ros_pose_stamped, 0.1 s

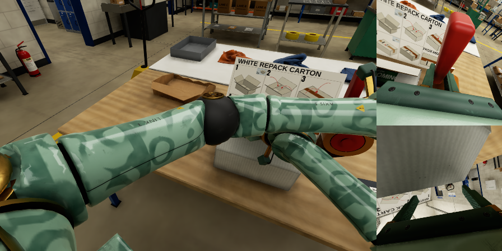R 626 194 195, 57 74 -36, -79 61 -2, 108. L 704 -32 284, 86 16 -49, 26 -96 14, 22. Base. Head 38 41. Camera 136 52 574, 59 46 -66, 61 -79 0
right_pose: {position: {x: 0.6265, y: 0.1938, z: 0.1946}, orientation: {x: -0.370, y: 0.736, z: 0.244, w: 0.511}}
right_gripper: {position: 0.1080}
left_pose: {position: {x: 0.7042, y: -0.0316, z: 0.2844}, orientation: {x: -0.851, y: -0.149, z: -0.504, w: 0.007}}
left_gripper: {position: 0.0219}
base: {forward: 0.0000, left: 0.0000, turn_left: 0.000}
head: {pan: 0.662, tilt: 0.716}

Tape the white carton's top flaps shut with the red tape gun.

right_pose: {position: {x: 0.6257, y: 0.1939, z: 0.1950}, orientation: {x: -0.370, y: 0.736, z: 0.244, w: 0.512}}
left_pose: {position: {x: 0.7035, y: -0.0318, z: 0.2857}, orientation: {x: -0.850, y: -0.151, z: -0.505, w: 0.004}}
left_gripper: {position: 0.0000}
base: {forward: 0.0001, left: -0.0001, turn_left: 0.000}
